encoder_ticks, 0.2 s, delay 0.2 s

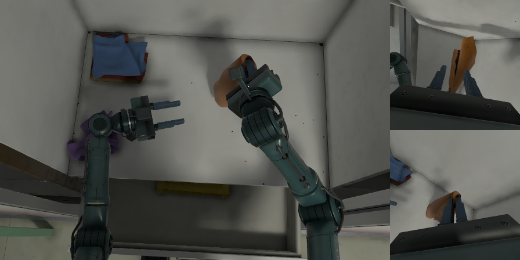R joints 54 12 -34 104 11 -93 -12, 612 -96 1128, 84 6 -54, 43 -67 60, 7. L joints 26 5 0 73 85 -77 100, 559 66 935, 26 -96 -13, 96 26 2, 41. Torso joints 425. Base. Camera 237 15 1916, 27 0 -96, 5 -100 1
2661,2182,1660,3229,2169,994,1915,7,2347,2106,2045,2879,3013,1167,3187,41,425,0,0,2048

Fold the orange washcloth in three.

2687,2176,1669,3272,2181,925,1916,5,2319,2056,2043,2892,3014,1211,3170,41,425,0,0,2048
